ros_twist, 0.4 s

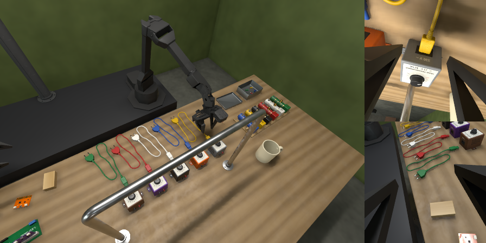R 246 -118 216, 20 88 -43, 98 -18 8, 66. L 446 603 79, 37 -3 -93, 1 100 -2, 53. Camera 763 170 782, -47 40 -79, 56 82 8

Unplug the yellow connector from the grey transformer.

right_twist: {linear: {x: 0.000, y: 0.000, z: 0.000}, angular: {x: 0.00, y: 0.00, z: 0.00}}
right_gripper: {position: 0.066}
left_twist: {linear: {x: 0.004, y: 0.004, z: -0.006}, angular: {x: 0.01, y: -0.01, z: 0.01}}
left_gripper: {position: 0.053}
